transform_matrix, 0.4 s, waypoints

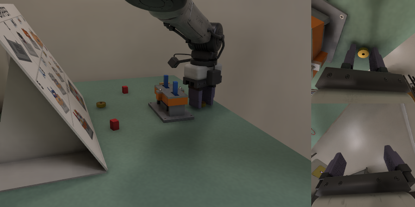R 446 68 321, -4 14 -99, 88 -46 -10, 94. L 519 298 16, 0 0 -100, 31 -95 0, 36. Base. Camera -124 658 264, 89 -31 -33, -33 -94 1
right matrix: 0.473 0.880 -0.037 0.446 0.875 -0.464 0.137 0.068 0.103 -0.097 -0.990 0.321; gripper: 0.094
left matrix: 0.950 0.311 0.003 0.519 0.311 -0.950 -0.001 0.298 0.002 0.002 -1.000 0.016; gripper: 0.036
base: 0.000 0.000 0.000

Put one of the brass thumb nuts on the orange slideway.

right matrix: 0.473 0.880 -0.038 0.446 0.875 -0.465 0.137 0.068 0.103 -0.098 -0.990 0.321
left matrix: 0.951 0.311 0.003 0.518 0.311 -0.951 -0.002 0.298 0.002 0.002 -1.000 0.016; gripper: 0.000
